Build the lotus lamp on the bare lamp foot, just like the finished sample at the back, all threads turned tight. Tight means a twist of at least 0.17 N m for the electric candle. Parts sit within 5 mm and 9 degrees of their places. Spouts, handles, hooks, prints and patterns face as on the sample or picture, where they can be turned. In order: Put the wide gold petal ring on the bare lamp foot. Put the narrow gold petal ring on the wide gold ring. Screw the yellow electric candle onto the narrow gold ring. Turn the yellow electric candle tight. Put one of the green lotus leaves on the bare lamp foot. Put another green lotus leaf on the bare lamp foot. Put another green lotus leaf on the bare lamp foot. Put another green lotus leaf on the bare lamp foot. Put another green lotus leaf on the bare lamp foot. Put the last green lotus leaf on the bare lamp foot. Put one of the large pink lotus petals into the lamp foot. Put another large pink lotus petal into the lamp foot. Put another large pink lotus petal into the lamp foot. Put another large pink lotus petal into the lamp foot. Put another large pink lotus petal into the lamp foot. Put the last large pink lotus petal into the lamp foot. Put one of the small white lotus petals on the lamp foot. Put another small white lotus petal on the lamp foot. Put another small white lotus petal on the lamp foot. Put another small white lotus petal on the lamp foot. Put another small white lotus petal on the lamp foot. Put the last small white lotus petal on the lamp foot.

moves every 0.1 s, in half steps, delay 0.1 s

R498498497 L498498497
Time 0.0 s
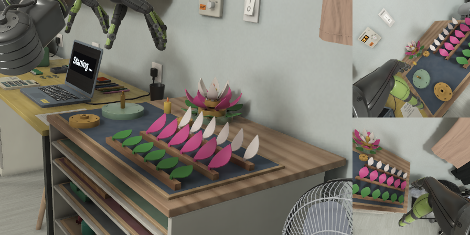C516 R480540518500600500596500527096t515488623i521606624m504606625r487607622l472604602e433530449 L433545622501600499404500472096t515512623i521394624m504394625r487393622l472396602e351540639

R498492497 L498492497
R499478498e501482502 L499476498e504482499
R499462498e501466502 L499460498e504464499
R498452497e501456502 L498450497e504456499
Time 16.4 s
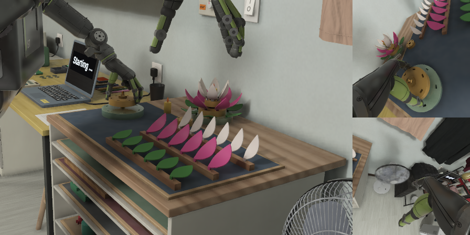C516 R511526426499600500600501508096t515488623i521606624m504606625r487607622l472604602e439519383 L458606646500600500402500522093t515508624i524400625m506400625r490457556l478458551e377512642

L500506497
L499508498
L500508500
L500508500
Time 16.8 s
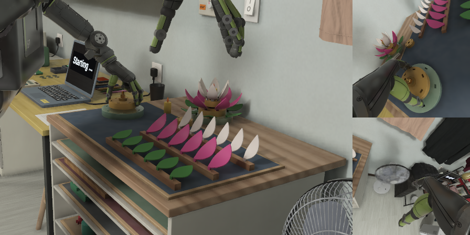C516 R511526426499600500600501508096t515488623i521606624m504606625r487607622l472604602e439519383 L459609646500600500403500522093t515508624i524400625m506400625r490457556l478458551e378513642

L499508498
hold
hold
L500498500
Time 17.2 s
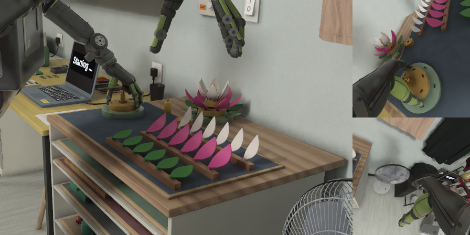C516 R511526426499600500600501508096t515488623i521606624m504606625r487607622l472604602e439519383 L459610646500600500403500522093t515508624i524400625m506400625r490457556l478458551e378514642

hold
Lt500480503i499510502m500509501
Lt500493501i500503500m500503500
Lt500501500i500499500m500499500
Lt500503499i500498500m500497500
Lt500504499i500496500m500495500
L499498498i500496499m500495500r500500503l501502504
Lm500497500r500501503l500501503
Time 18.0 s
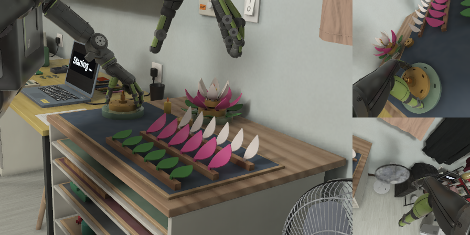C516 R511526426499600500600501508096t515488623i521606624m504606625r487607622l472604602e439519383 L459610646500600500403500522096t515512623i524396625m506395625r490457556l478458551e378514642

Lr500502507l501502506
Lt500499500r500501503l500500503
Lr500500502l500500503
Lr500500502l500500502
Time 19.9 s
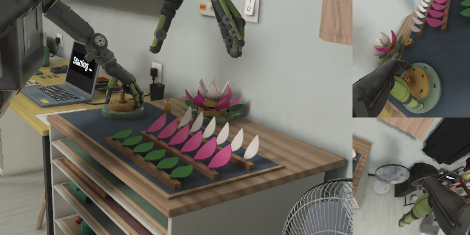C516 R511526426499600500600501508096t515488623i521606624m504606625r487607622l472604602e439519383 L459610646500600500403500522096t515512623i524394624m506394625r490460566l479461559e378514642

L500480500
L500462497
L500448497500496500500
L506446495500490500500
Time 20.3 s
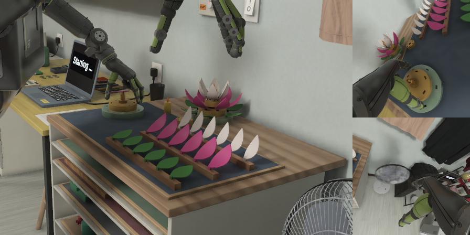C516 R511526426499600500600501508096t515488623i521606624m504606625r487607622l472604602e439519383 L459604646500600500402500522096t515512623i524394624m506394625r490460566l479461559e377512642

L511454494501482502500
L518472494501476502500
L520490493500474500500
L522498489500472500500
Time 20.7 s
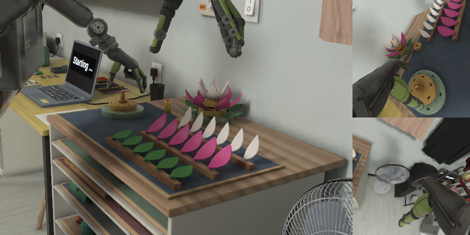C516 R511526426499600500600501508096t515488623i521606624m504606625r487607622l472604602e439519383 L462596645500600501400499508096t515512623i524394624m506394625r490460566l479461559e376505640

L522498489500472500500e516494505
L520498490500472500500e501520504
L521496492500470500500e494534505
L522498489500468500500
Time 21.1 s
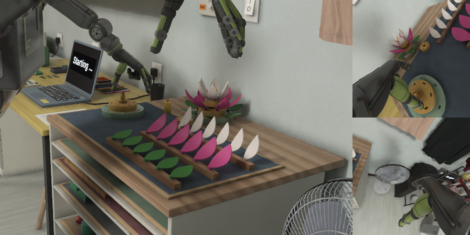C516 R511526426499600500600501508096t515488623i521606624m504606625r487607622l472604602e439519383 L466597642499600500401499487096t515512623i524394624m506394625r490460566l479461559e380504641

R499496498499500498500 L530496487502456499500
L544496482500442500500
R500500500 L553494478502432499500
L556494475502426499500
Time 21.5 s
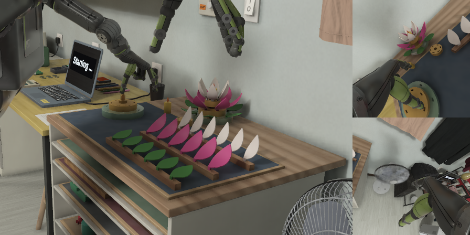C516 R511526426500600499600500508096t515488623i521606624m504606625r487607622l472604602e438519383 L475596639499600499412499452096t515512623i524394624m506394625r490460566l479461559e384513644

L556494475502422499500
L556494475501422502500
L556494475501424502500
L555494474501424502500e627536479
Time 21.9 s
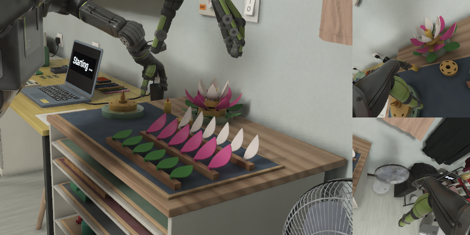C516 R511526426500600499600500508096t515488623i521606624m504606625r487607622l472604602e438519383 L488595633500600500453500412096t515512623i524394624m506394625r490460566l479461559e406523646

L555494474501422502500e628530467
L555494474501424502500e622524456
L551496474500428500500
L546496478502434499500
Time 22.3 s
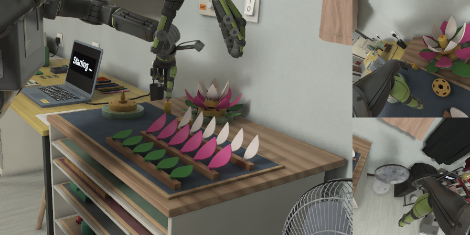C516 R512526426500600499600500508096t515488623i521606624m504606625r487607622l472604602e439519383 L500594627500600500509500400096t515512623i524394624m506394625r490460566l479461559e434530639

L540506480500442500500
L535520484500452500500
L526528488500462500500
L518530491500472500500
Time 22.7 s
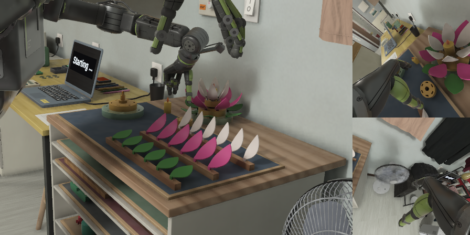C516 R512526426500600499600500508096t515488623i521606624m504606625r487607622l472604602e438519383 L509597623500600500549500413096t515512623i524394624m506394625r490460566l479461559e450535628

L512526496502482499500
L506518498502490499500
L503510500500494500500
L500506500
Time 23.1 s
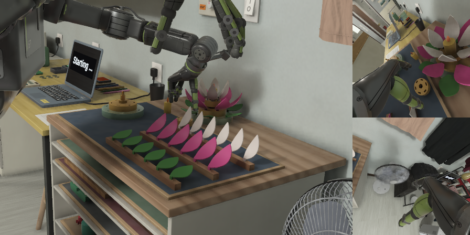C516 R511526426500600499600500508096t515488623i521606624m504606625r487607622l472604602e438519382 L512602622499600500561501420096t515512623i524394624m506394625r490460566l479461559e456539622

L498504501
hold
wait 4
L497498502
hold
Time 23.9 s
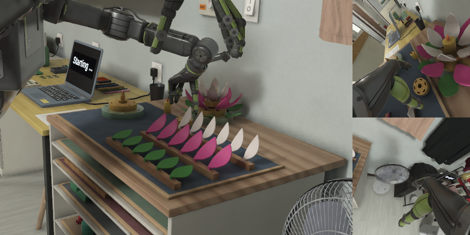C516 R511526426500600499600500508096t515488623i521606624m504606625r487607622l472604602e438519383 L512603622499600500561500420096t515512623i524394624m506394625r490460566l479461559e456540622

hold
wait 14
Lt500498501i500502501m500501500
L497506500t500484502i500516502m500512500
L499514498
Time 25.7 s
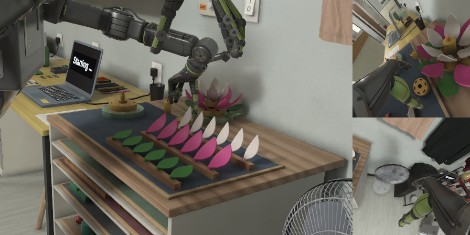C516 R511526426500600499600500508096t515488623i521606624m504606625r487607622l472604602e438519382 L512603622499600500561500420096t515511623i524395625m506394625r490460566l479461559e456540622

L500526497i500511500m500511500
L502534496i500501499
L499532496i500501500m500505500
L500524497t500496500m500501500
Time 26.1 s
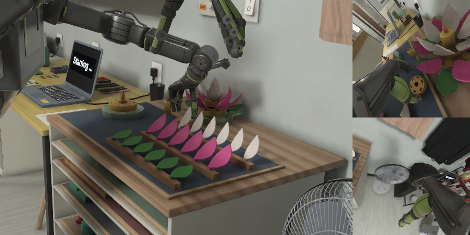C516 R511526426500600499600500508096t515488623i521606624m504606625r487607622l472604602e438519382 L513610621499600500560500420073t515496625i524410626m506408626r490460566l479461559e457542620

L497522500t500490500i499504500m500504500r500499498l500500499
L497520500t500497500i500501500m500502500r500499500l500501500e501504494
L498516501t500504500m500501500r500500501e504500495
L498510501i500498500
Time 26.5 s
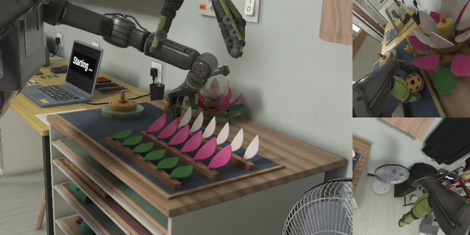C516 R511526426500600499600500508096t515488623i521606624m504606625r487607622l472604602e438519382 L513615621499600500560500420064t515491625i524412626m506411626r490459565l478461559e457544619

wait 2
L498498501
hold
Lt500497500i500503500m500505500
hold
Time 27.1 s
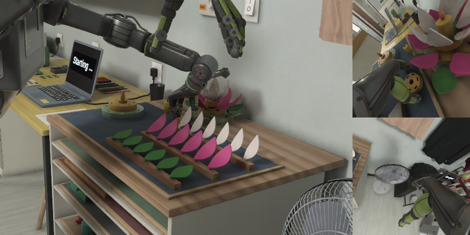C516 R511526426500600499600500508096t515488623i521606624m504606625r487607622l472604602e438519383 L513616621499600500560500420070t515496625i524411626m506411626r490460566l478461559e458545618

Lt500497500i500503500m500505500
Lt500497500i500503500m500505500
Lt500497500i500504500m500505500
Lt500497500m500505500
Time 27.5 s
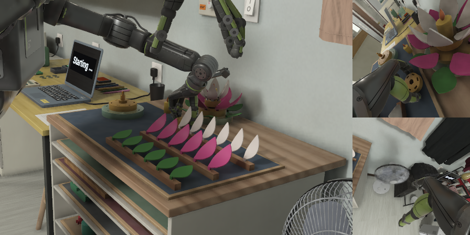C516 R511526426500600500600500508096t515488623i521606624m504606625r487607622l472604602e438519383 L513616621499600500560500420061t515492625i524415626m506418626r490460566l478461559e458545618

Lt500497500i500504500m500505500
Lt500496500i500504500m500506500
Lt500501500i500504500m500500499
Li500505500
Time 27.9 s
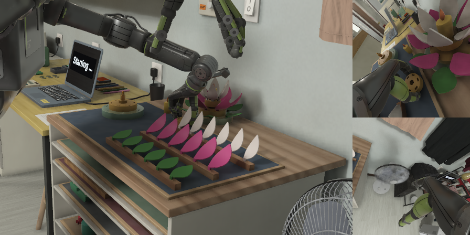C516 R511526426500600499600500508096t515488623i521606624m504606625r487607622l472604602e438519383 L513616621499600500560500420054t515490625i523420626m506422626r490460566l478461559e458545618

Li500505500
Li500506500
Lt500492499i500504499m500503499r500500499l501499500
Lt501482498i499507498m500508499r500500497l501499498
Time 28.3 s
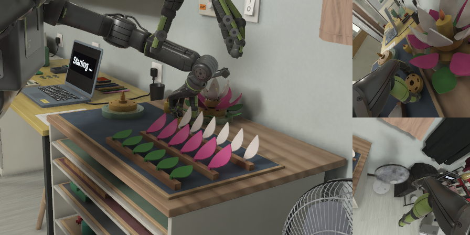C516 R511526426500600499600500508096t515488623i521606624m504606625r487607622l472604602e438519383 L513616621499600500560500420054t515492625i524424626m506421625r490460566l478461559e458545618

Lt502474497i499510498m500510498
Lt502477497i499511498r500500497l501500497
Lt502476497i499514498m500512498r500500497
Lt501476496r500500497l500500498
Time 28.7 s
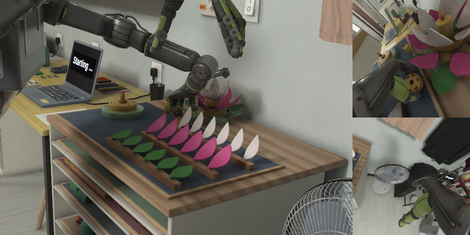C516 R512526426500600499600500508096t515488623i521606624m504606625r487607622l472604602e438519383 L513616621499600500560500420050t515488624i524424625m506423625r490460563l479461556e458545618

Lr500500497l500500498
hold
Lm500511497r500499497l500499498
hold
L497494500
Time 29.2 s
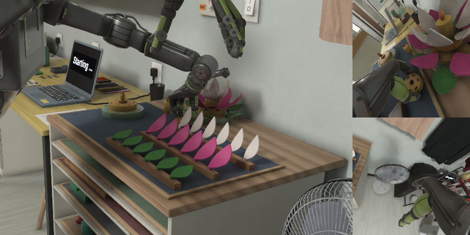C516 R511526426500600499600500508096t515488623i521606624m504606625r487607622l472604602e438519383 L513616621499600500560500420050t515489624i524424626m506424625r490460559l479460554e458545618

L497478500t502475496r500499498l500499498
L497460502
L489440506
L482426509499498498500r499499499l500499499
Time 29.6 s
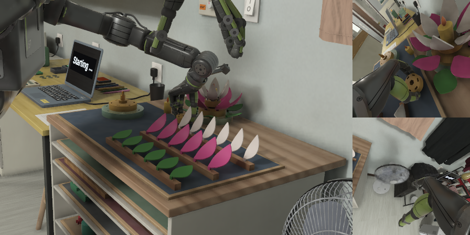C516 R512526426500600499600500508096t515488623i521606624m504606625r487607622l472604602e438519383 L513612621500600500560500420050t515489625i524424626m506424625r490459557l478459551e457543620

L468432514499496498500
L454448519500494500500e466470538
L442466526501492502500e458464541
L430480533500490500500e450474543
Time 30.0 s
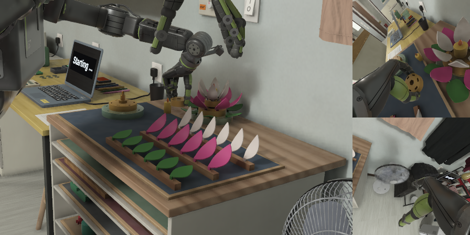C516 R511526426500600500600500508096t515488623i521606624m504606625r487607622l472604602e438519383 L506598624501600500563500422050t515489625i524424626m506424625r490458556l478458551e451537628

L414482539500488500500e430482547
L402480543498486501500
L399480546498486501500
L399480546500486500500
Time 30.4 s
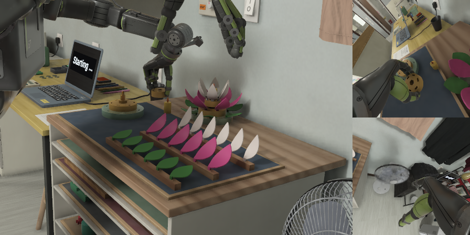C516 R512526426500600500600500508096t515488623i521606624m504606625r487607622l472604602e438519383 L488594632501600500569500428050t515489625i524424626m506424625r489458556l478458551e435531638

L408484541501488502500
L419492536500488503500
L434502529498490501500
L447508522500492500500
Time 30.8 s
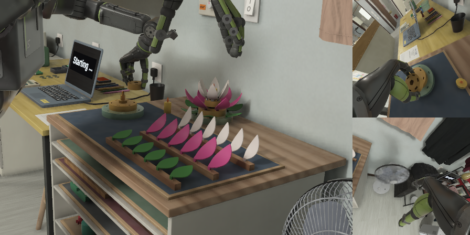C516 R511526426500600499600500508096t515488623i521606624m504606625r487607622l472604602e438519383 L468591642500600500576500435050t515489625i524424626m506424625r489458556l478458551e417526645

L460506517
L473502510500496500500
L485500506
L494502502
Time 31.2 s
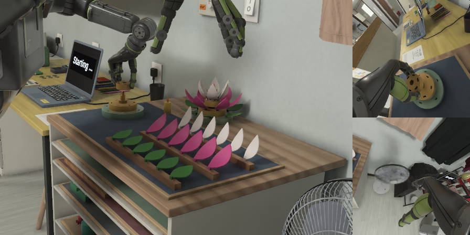C516 R511526426500600499600500508096t515488623i521606624m504606625r487607622l472604602e439519383 L459593646500600500579500439050t515489625i524424626m506424625r489458556l478458551e408524646

L497502500
hold
hold
hold
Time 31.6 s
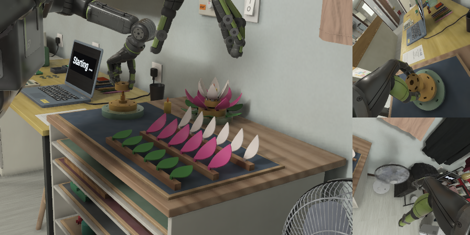C516 R511526426500600499600500508096t515488623i521606624m504606625r487607622l472604602e439519383 L459593646500600500579500439050t515489625i524424626m506424625r489458556l478458551e408524646

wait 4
L499498498
hold
hold
hold
L497500500
L497502500t503475496m500512496r500499500
L496504501500502500500
L496506501
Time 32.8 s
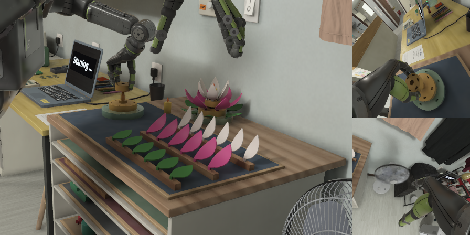C516 R511526426500600499600500508096t515488623i521606624m504606625r487607622l472604602e439519383 L459594646500600500579500439050t516489625i524424626m506424625r490457556l478458551e408524646

L497506500
L497508500
L497508500
L500508500
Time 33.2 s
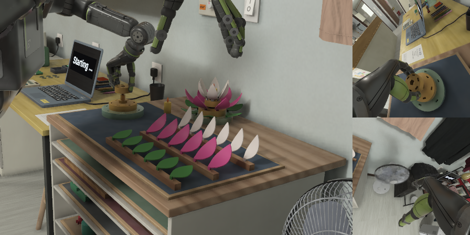C516 R511526426500600499600500508096t515488623i521606624m504606625r487607622l472604602e439519383 L458596646500600500578500438050t517489625i524424626m506424625r490457556l478458551e408524646

L500508500
L499508498t500475496
L497508500
L497510500
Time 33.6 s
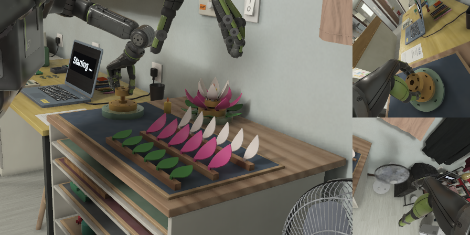C516 R511526426500600499600500508096t515488623i521606624m504606625r487607622l472604602e439519383 L458599646500600500578500438050t516489625i524424626m506424625r490457556l478458551e409525646

L499510498
L499508498
L499508498
L497508500
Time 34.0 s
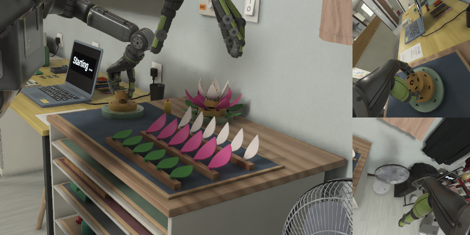C516 R511526426500600499600500508096t515488623i521606624m504606625r487607622l472604602e439519383 L458601646500600500578500438050t516489625i524424626m506424625r490457556l478458551e410526646

L498508501
L500508500
L499506498
hold
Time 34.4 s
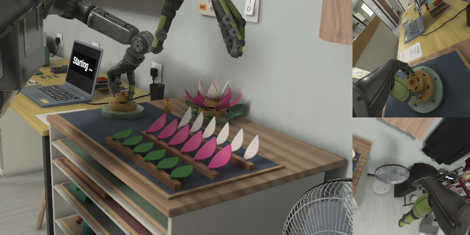C516 R511526426500600499600500508096t515488623i521606624m504606625r487607622l472604602e439519383 L458603646500600500578500438050t515489625i524424626m506424625r490457556l478458551e410526646

hold
Lt501481498i498510499m500509498
Lt500494500i499503500m500503500
Lt500501500i500499500m500499500
Lt500503500i500497500m500497500
Lt500504500i500495500m500495500
Lt500509499i500486499m500488500r500502504l501502503
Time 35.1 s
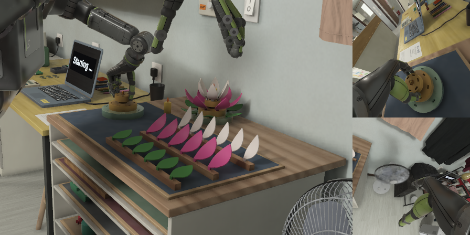C516 R511526426500600499600500508096t515488623i521606624m504606625r487607622l472604602e439519383 L458603646500600500578500438055t515492625i524422626m506421625r490457556l478458551e410527646

L497500500t500505499i500489499m500490500r500501504l501503505
Lt500501500r500502507l501502506
Li500499500
Lr500501505l500500504
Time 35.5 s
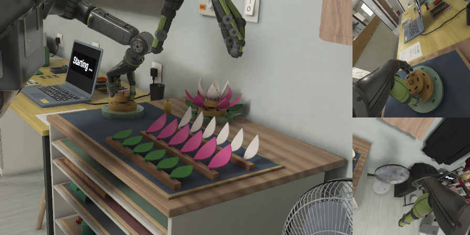C516 R511526426500600499600500508096t515488623i521606624m504606625r487607622l472604602e439519383 L458604646500600500578500438072t515497624i524410625m506411625r490459562l479461556e410527646

L498496501r500500502l500500502
L498490501r500500502
L499482498l501500501
L499464498
